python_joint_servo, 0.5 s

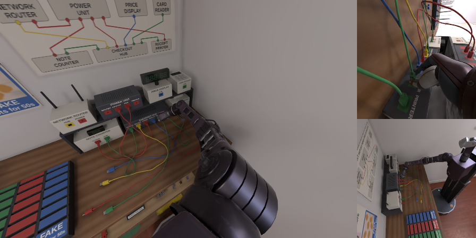R joints 26 47 -6 50 96 -58 -132, 554 -451 46, 67 -21 -71, 28 96 -1, 3, tips 14 29 104, 13 52 106, 6 38 52, -8 36 47, -18 35 43. Torso joints 699. Base. Head -52 45. Camera 100 -67 623, 44 -56 -71, -79 -61 0
arm.servo_j([0.460, 0.813, -0.103, 0.880, 1.677, -1.006, -2.311])
arm.gripper.move(0.003)
arm.move_thumb(0.014, 0.029, 0.104)
arm.move_index(0.013, 0.052, 0.106)
arm.move_middle(0.006, 0.038, 0.052)
arm.move_ring(-0.008, 0.036, 0.047)
arm.move_little(-0.018, 0.035, 0.043)
torso.move(0.699)
base.move(0.000, 0.000, 0.000)
head.move(-0.908, 0.784)

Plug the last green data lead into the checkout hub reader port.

arm.servo_j([0.508, 0.803, -0.111, 0.810, 1.675, -1.023, -2.349])
arm.gripper.move(0.000)
arm.move_thumb(0.017, 0.061, 0.088)
arm.move_index(0.020, 0.018, 0.087)
arm.move_middle(0.006, 0.038, 0.053)
arm.move_ring(-0.009, 0.036, 0.047)
head.move(-0.906, 0.784)
